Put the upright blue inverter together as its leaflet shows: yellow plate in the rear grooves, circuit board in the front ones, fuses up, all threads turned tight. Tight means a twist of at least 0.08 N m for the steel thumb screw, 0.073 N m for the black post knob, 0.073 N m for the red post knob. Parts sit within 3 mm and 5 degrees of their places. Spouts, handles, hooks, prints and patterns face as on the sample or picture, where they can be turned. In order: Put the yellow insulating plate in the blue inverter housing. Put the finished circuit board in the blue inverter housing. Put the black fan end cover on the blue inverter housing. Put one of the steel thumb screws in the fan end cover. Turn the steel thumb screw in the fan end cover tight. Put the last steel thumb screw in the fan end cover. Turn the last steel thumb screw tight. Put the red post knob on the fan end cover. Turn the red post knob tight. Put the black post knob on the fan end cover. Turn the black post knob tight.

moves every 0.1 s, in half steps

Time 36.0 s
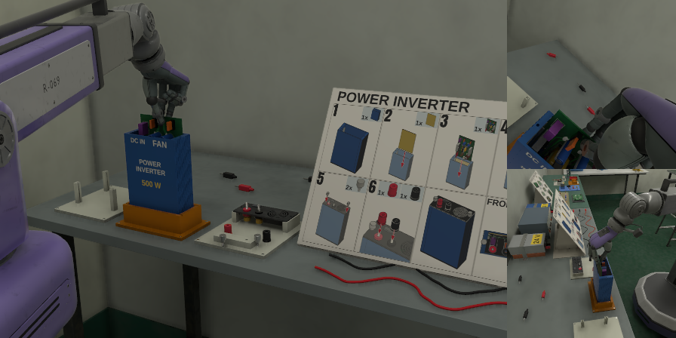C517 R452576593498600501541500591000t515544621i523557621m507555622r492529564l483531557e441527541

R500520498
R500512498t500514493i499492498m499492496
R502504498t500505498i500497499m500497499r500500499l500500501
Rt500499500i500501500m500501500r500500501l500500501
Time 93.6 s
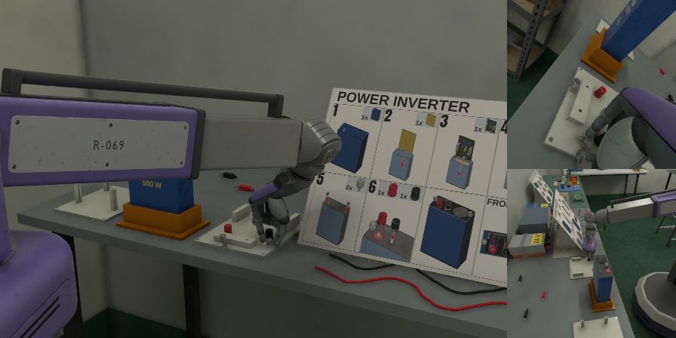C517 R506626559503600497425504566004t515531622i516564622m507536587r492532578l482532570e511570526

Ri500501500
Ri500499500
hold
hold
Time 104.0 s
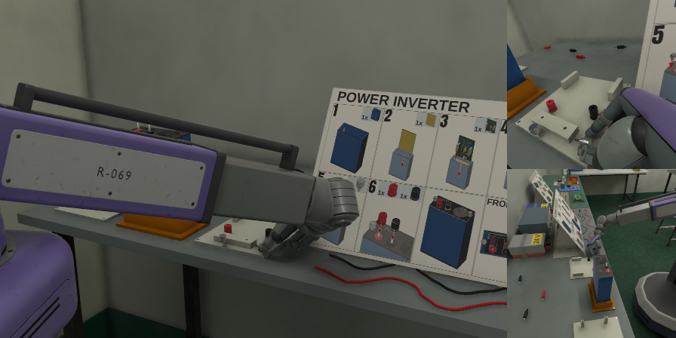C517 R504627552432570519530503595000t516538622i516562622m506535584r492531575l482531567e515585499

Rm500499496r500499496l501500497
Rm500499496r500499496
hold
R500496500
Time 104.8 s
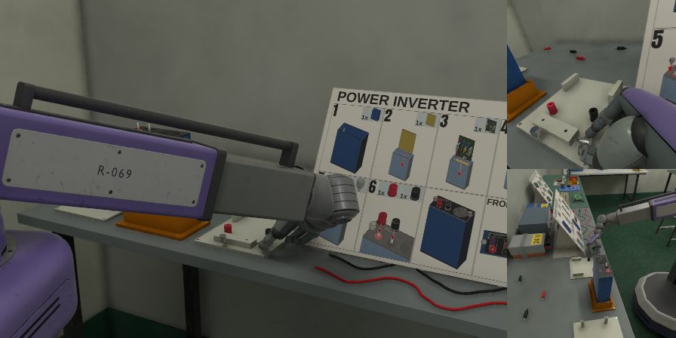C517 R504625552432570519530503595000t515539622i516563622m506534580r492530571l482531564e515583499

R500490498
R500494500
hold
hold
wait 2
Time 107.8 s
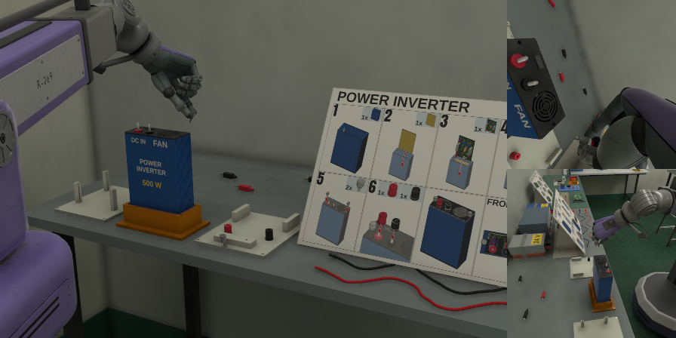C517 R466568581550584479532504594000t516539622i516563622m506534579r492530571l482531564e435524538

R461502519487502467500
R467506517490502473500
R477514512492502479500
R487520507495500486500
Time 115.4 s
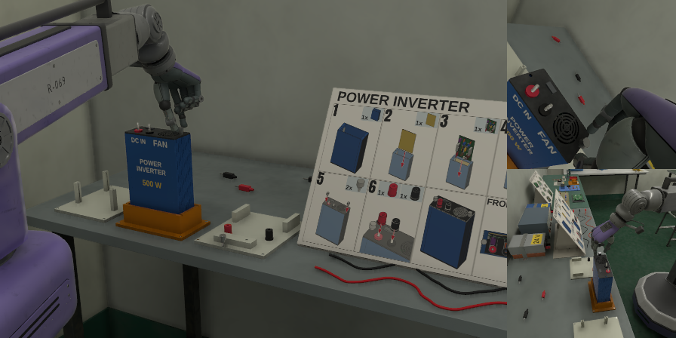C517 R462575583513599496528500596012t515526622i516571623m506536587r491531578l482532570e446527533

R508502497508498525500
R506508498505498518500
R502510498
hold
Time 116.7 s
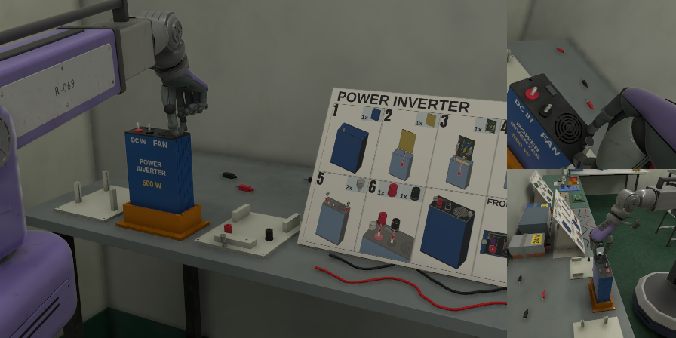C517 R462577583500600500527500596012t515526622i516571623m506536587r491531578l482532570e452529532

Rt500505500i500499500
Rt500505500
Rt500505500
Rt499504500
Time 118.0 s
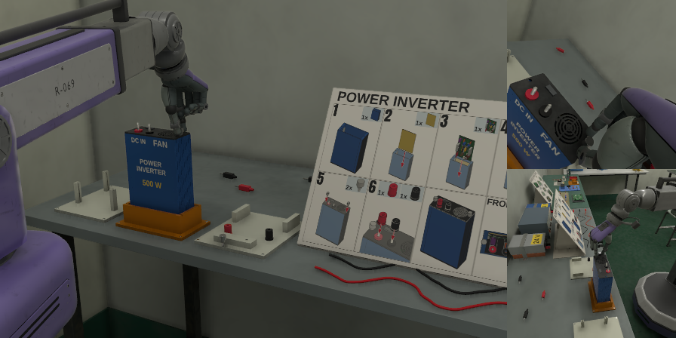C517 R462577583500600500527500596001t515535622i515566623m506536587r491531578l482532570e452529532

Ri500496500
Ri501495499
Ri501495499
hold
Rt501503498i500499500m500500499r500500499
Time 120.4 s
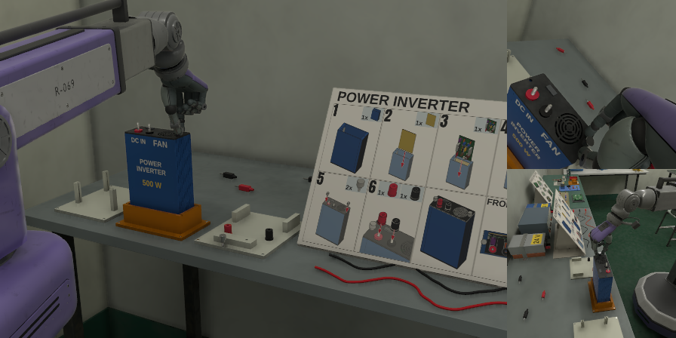C517 R462577583500600500527500596000t513534621i519564622m507533578r492529571l483531561e452529532

Rt490505500i509495500m500501503r500500503
Rt494506500i506494500l500500502
Rt500508499i500493499m500500502r500500502
Rt507512498i496490498m500500502l500501502
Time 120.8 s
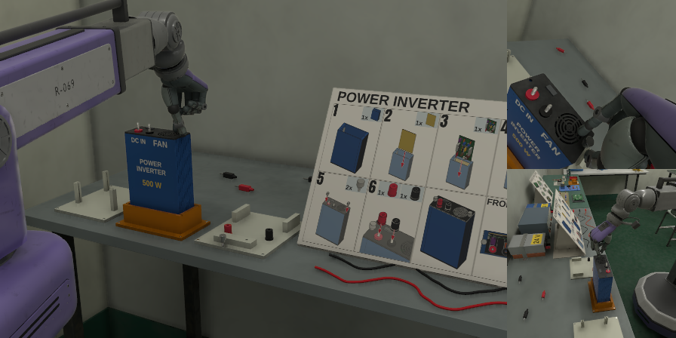C517 R462577583500600500527500596000t504537622i527558622m506535580r492529574l483531563e452529531

Rt510515496i494488496
Rt510511498i496493498r500501501
Rt509510497m500499502
Rt509511496i497494498
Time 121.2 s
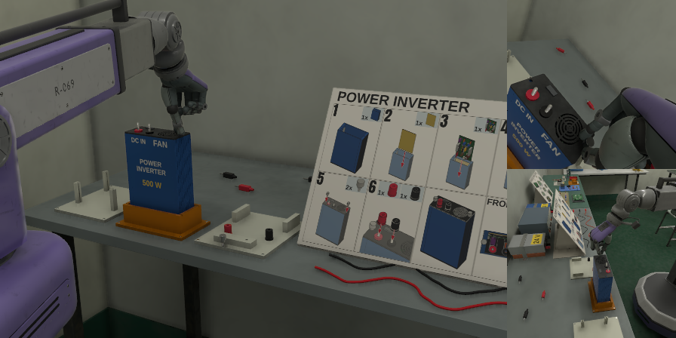C517 R462577583500600500527500596000t509538623i523555621m507535581r492530575l483532565e452529532

Rt509512495r500500501l500500501
Ri497492497
Rt510514494i497491497
Ri497490497
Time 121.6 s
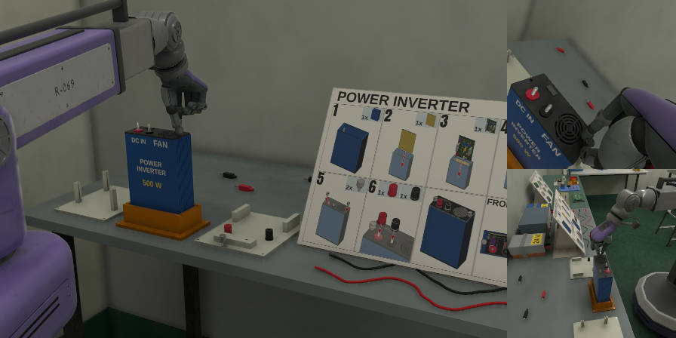C517 R462577583500600500527500596000t511537622i520557622m507535582r492530576l483532566e452529532

Rm499500501
hold
Rt502500499i498503501
Rt501497499i498507501
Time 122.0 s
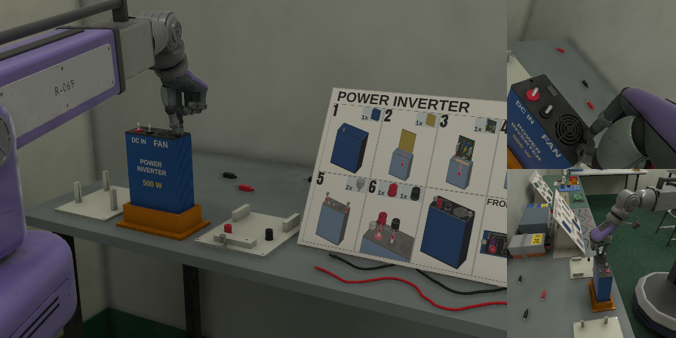C517 R462577584500600500527500596000t517537622i517559622m506535583r492530576l483532566e452529532

Rt500496499
Rt496497500i502504500
Rt491500500i508500500
Rt487505500i511496499
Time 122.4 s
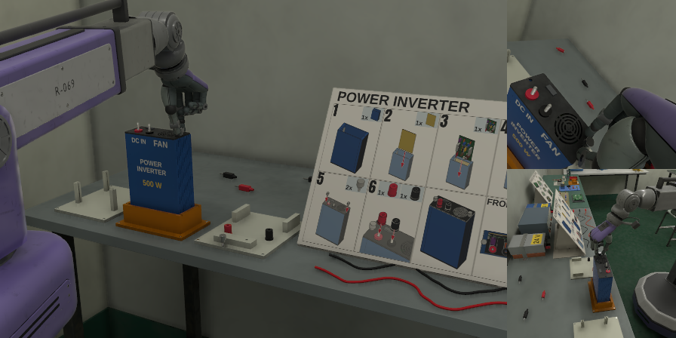C517 R462577583500600500527500596002t513533622i519564623m506535583r492530576l483532566e452529531

Rt489507500i510494499
Rt497508499i504493499
Rt505511498i497491498
Rt510515496i494488496
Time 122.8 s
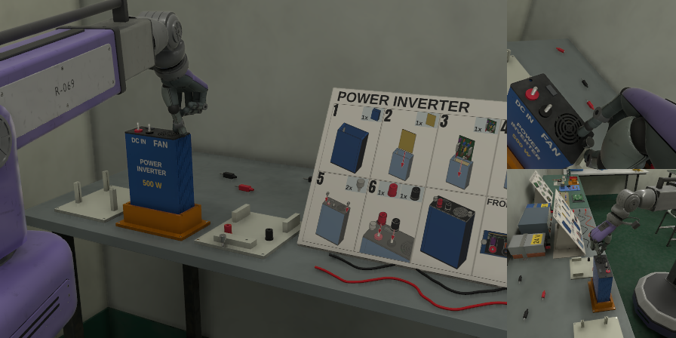C517 R462577583500600500527500596000t505538622i527556621m506536583r492530576l483532566e452529531

Rt511511498i495492498
hold
Rt509511497
Rt509512496i497494498
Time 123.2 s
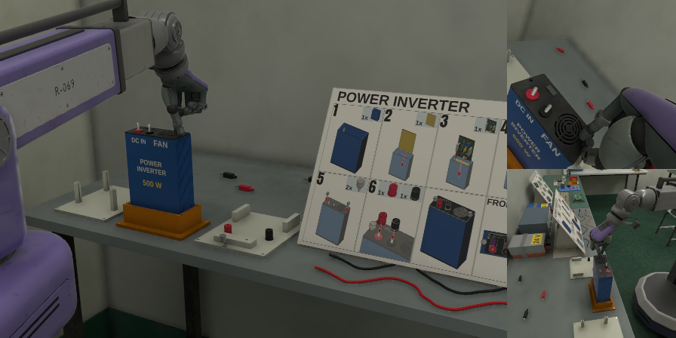C517 R462577583500600500527500596000t509538623i523554621m506536583r492530576l483532566e452529532

Rt510513495i497493498
Rt510513494i497492497
Rt510514493i497492497
hold
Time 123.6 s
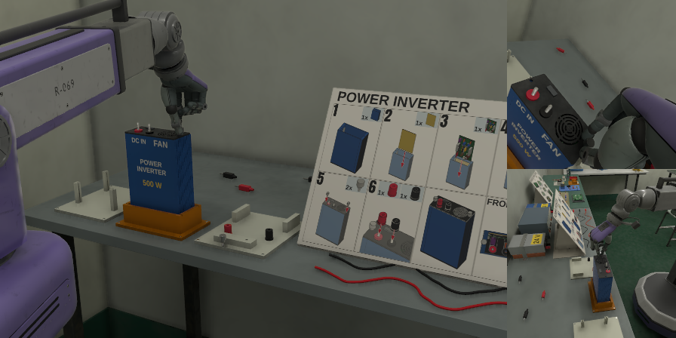C517 R462577583500600500527500596000t512537622i519557622m506535583r492530576l483532566e452529532

Rt508515494
Rt501500499i498502500
Rt499497500i498505501
Rt499495500i499506501
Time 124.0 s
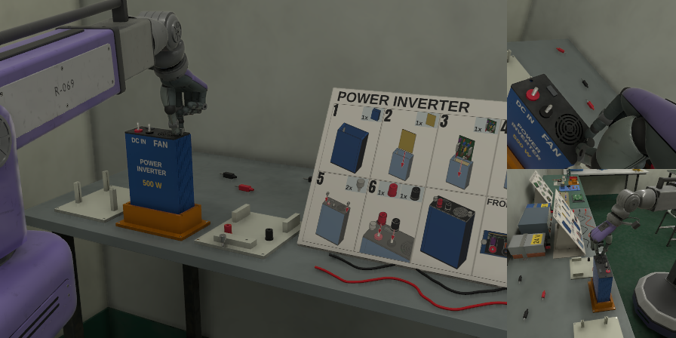C517 R462577583500600500527500596000t518536622i516561622m506535583r492530576l483532566e452529532

Rt497497500i500504500
Rt493499500i506501500
Rt488503500i510497500
Rt488506500i511494500
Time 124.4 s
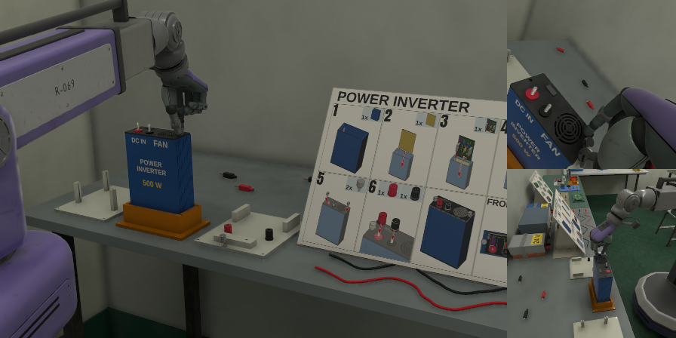C517 R462577583500600500527500596000t510534622i522564623m506535583r492530576l483532566e452529531

Rt494507499i506493499
Rt502509499i500492498
Rt508513497i495489497
Rt510515496i494488496
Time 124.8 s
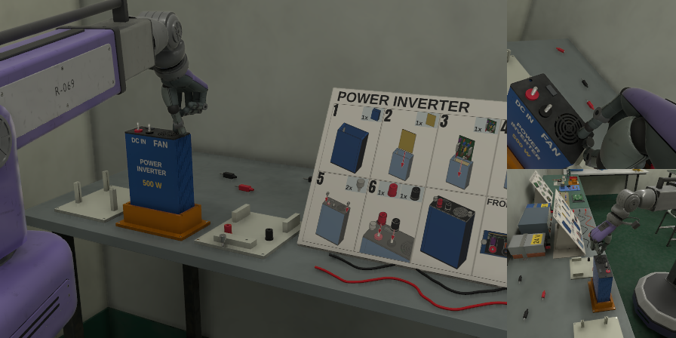C517 R462577583500600500527500596000t507538622i525554621m506536583r492530576l483532566e452529531

Rt510511497i496494498
hold
Rt509511496i497495498
Rt510512495i497494498
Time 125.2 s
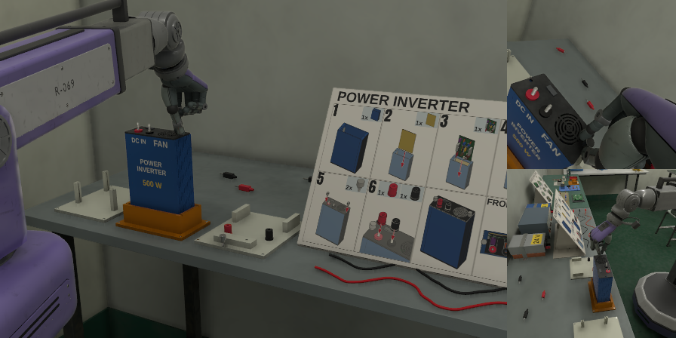C517 R462577583500600500527500596000t509538623i523555621m506536583r492530576l483532566e452529532

Rt510513494i497492497
Ri497491497
Rt507514494
Rt506514494
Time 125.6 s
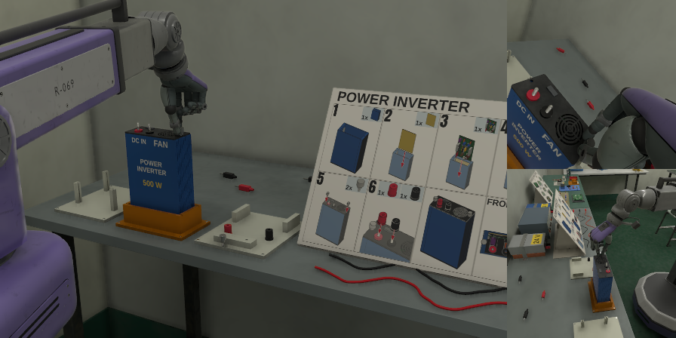C517 R462577583500600500527500596000t516538622i518557622m506535583r492530576l483532566e451529532

hold
Rt500498500i498504501
Rt499495500i498507501
Rt498495499i498507500
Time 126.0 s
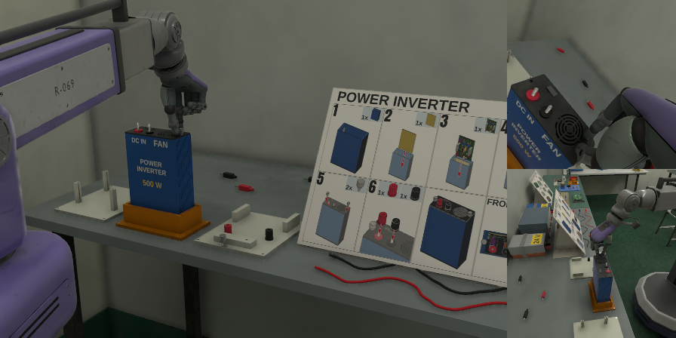C517 R462577583500600500527500596000t518536622i517561622m506535583r492530576l483532566e452529532

Rt494497500i503504500
Rt489501500i508499500
Rt488505500i511495499
Rt491507499i508494499
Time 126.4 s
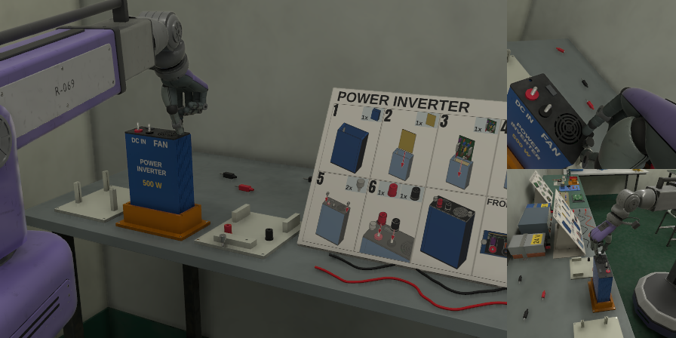C517 R462577583500600500527500596000t507535622i524563622m506535583r492530576l483532566e452529531

Rt498508499i502493499
Rt506511498i497490498
Rt510514497i494488496
Rt511511498i496493498m500499500
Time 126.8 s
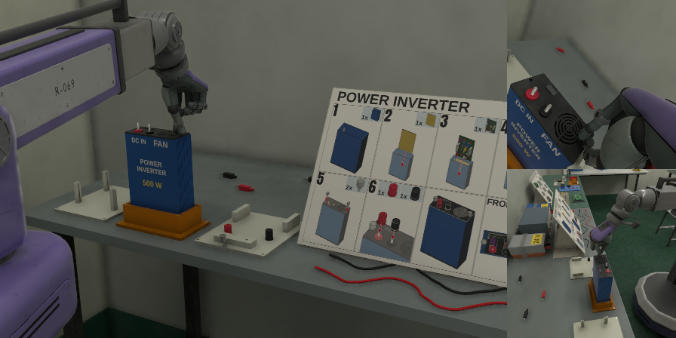C517 R462577583500600500527500596000t507539622i524553621m506536583r492530576l483532566e452529531

Ri497495498
Rt509511496
Rt509512496i497493498
Rt509513495
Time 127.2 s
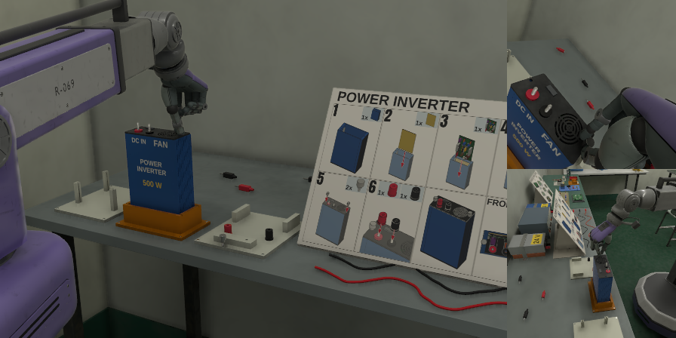C517 R462577583500600500527500596000t510538623i523555621m506536583r492530576l483532566e452529531

Rt509513494i496491497
Rt510514494
hold
hold
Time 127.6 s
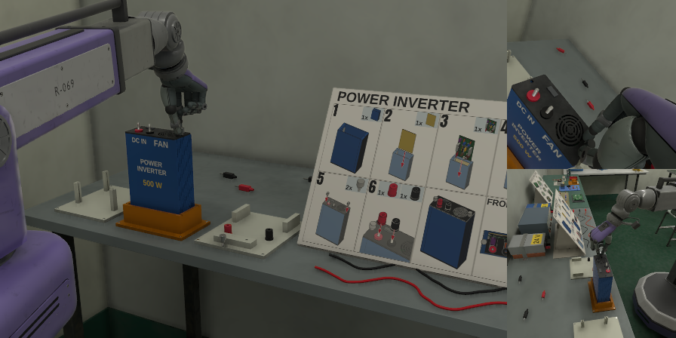C517 R462577584500600500527500596000t515537622i518557621m506535583r492530576l483532566e452529532

Rt501501499i498504501
Rt500497499i498507501
Rt499496499i498507500
Rt497497499i501504500
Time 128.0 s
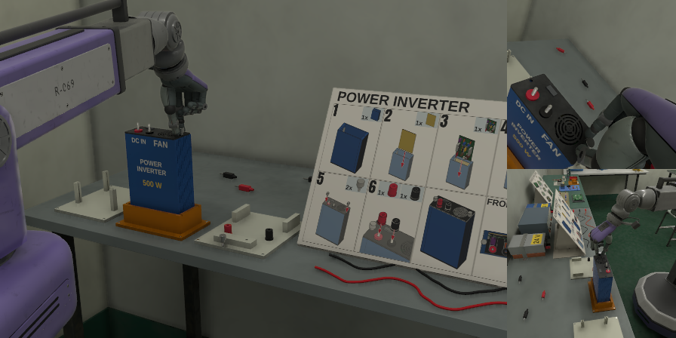C517 R462577583500600500527500596000t517535622i516563622m506535583r492530576l483532566e452529531

Rt492499500i507501500
Rt488503500i511497499
Rt488506500i510494499
Rt495508500i505493500
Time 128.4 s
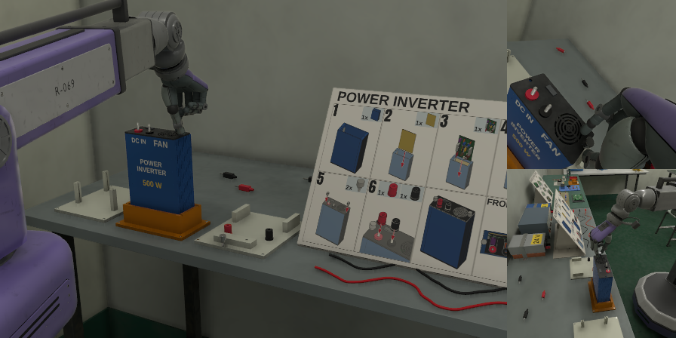C517 R462577583500600500527500596000t505536622i526561622m506535583r492530576l483532566e452529531

Rt503510499i498491499
Rt509514497i494488497
Rt510515496i494489496
Rt510511497i497495498
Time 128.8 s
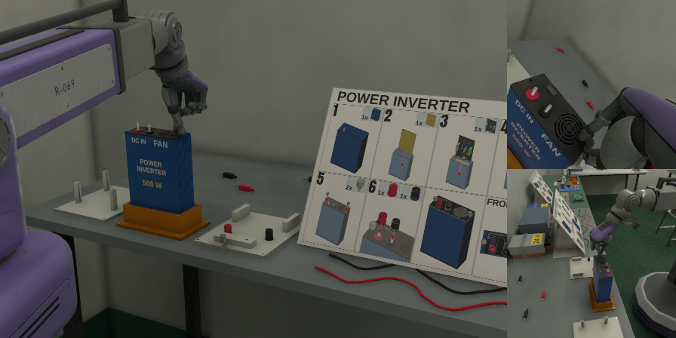C517 R462577583500600500527500596000t507538623i523553621m506537584r492530576l483532566e452529532

Rt510511497
Rt510512496i498495498
Rt510512495i497493498
Rt510513494i497492497
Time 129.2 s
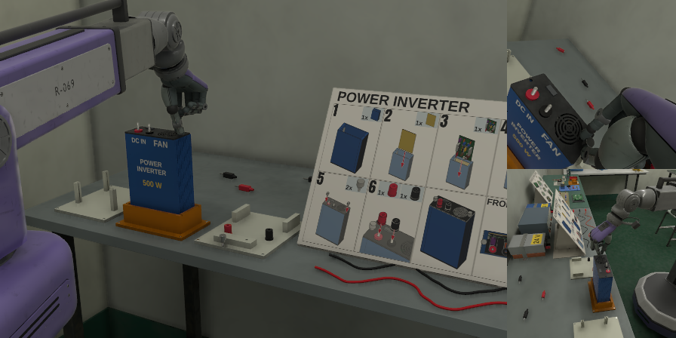C517 R462577583500600500527500596000t510538623i522556621m506536584r492530576l483532566e452529531

Ri496491497
Rt508514494
Ri499489496
Rt505515494
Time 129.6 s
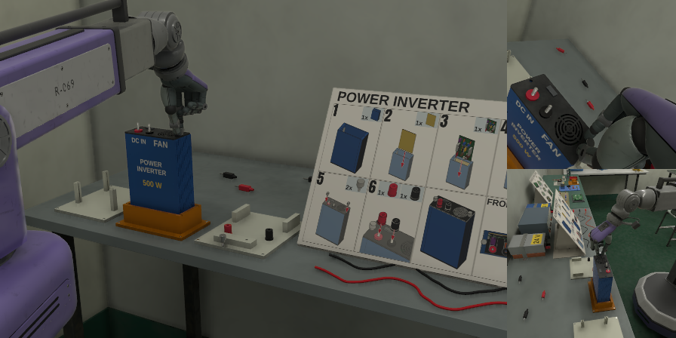C517 R462577583500600500527500596000t517537622i516559622m506535583r492530576l483532566e452529532

Rt500498499i499504500
Rt500495499i499506500
Rt498496499
Rt493498500i504503500
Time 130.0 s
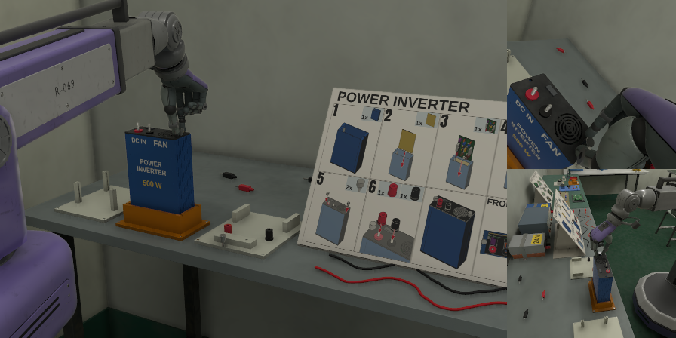C517 R462577583500600500527500596001t517534621i516564622m506535583r492530576l483532566e452529531

Rt489502500i509499500
Rt488506500i511495500
Rt492507500i507493500
Rt500508499i501492499
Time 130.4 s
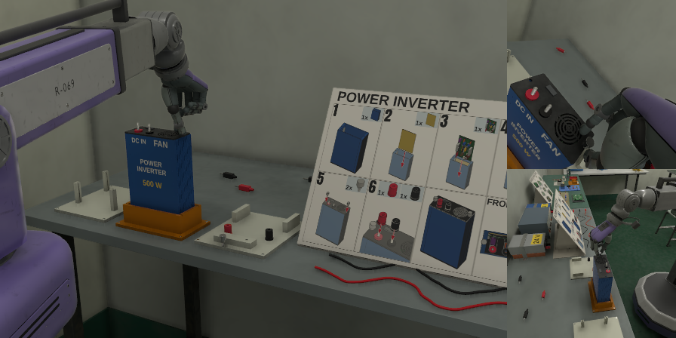C517 R462577583500600500527500596000t504536622i527560622m506536584r492530576l483532566e452529531

Rt507512498i496489498
Rt510515496i494488496
Rt510511498i496494498
Rt510511497
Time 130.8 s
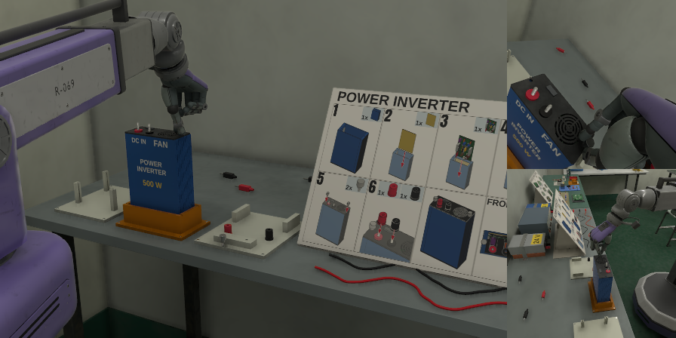C517 R462577583500600500527500596000t508538623i523554621m506537584r492530576l483532566e452529531

Ri498495498
Rt509512495i497493498
Rt509513494
Ri497491497
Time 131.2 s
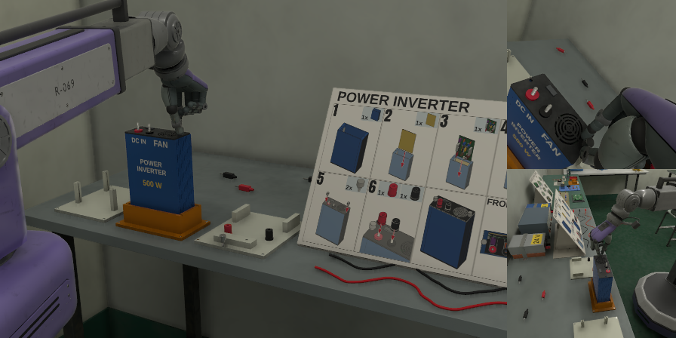C517 R462577583500600500527500596000t512537623i521557622m506536583r492530576l483532566e452529531

Rt508514494
Ri498489497
hold
Rt502500499i498503500
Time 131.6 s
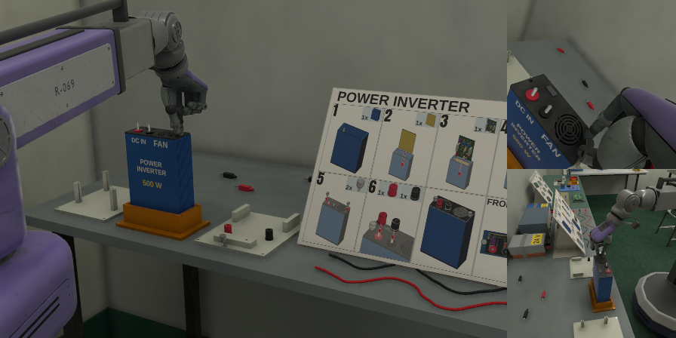C517 R462577584500600500527500596000t515536623i517558621m506535583r492530576l483532566e452529532

Rt502497499i499507501
hold
Rt496498499i502504500
Rt491500500i507500500
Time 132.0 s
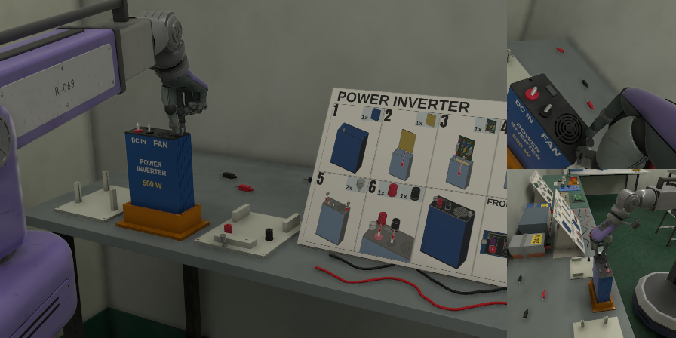C517 R462577583500600500527500596001t516534622i516564622m506535583r492530576l483532566e452529531

Rt488504500i511496500
Rt490506500i510494500
Rt497508499i504493499
Rt504511499i497490498
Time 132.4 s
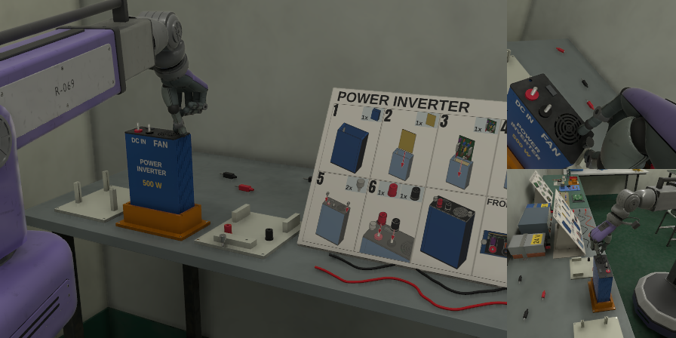C517 R462577583500600500527500596000t504537622i528559622m506536584r492530576l483532566e452529531

Rt509514497i494488496
Rt511511498i495492498
hold
Rt510511496
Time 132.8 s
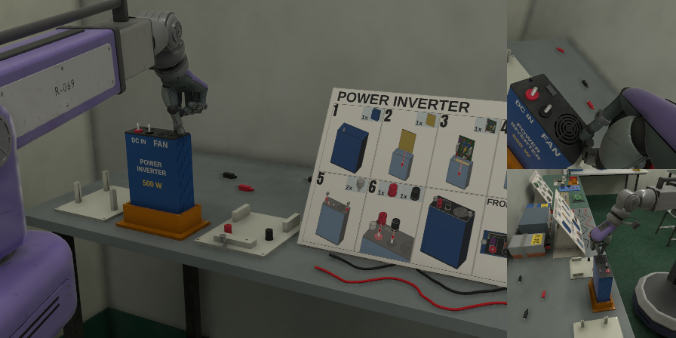C517 R462577583500600500527500596000t509538623i523554621m506537584r492530576l483532566e452529531

Rt509512495i497494498
Rt509513495i497493498
Rt510513494i497492497
Rt509514494i497491497
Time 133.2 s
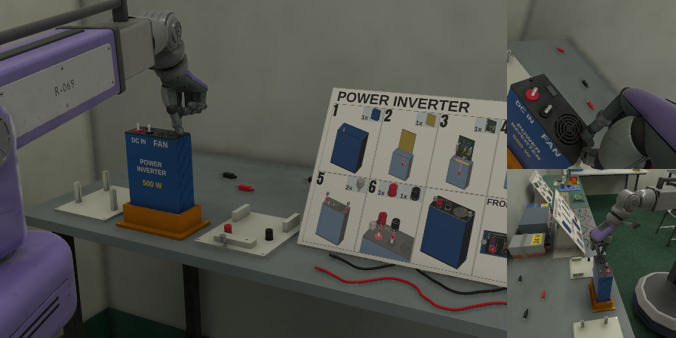C517 R462577583500600500527500596000t510537622i520556621m506536583r492530576l483532566e452529532

Rt510515494
hold
Rt503501499i499503501
Rt502499499i499506501
